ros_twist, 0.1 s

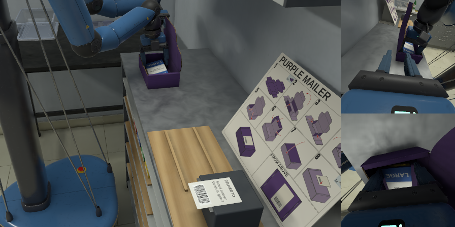R 440 55 34, 10 -1 -100, 100 0 10, 83. L 501 193 125, 3 -97 -26, -100 -2 -2, 36. Base. Camera 170 -1210 637, 22 81 -55, 97 -24 4

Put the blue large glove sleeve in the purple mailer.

right_twist: {linear: {x: -0.001, y: 0.000, z: 0.120}, angular: {x: 0.00, y: 0.00, z: 0.00}}
right_gripper: {position: 0.083}
left_twist: {linear: {x: 0.000, y: 0.000, z: 0.000}, angular: {x: 0.00, y: 0.00, z: 0.00}}
left_gripper: {position: 0.036}
cmd_vel: {linear: {x: 0.000, y: 0.000}, angular: {z: 0.00}}
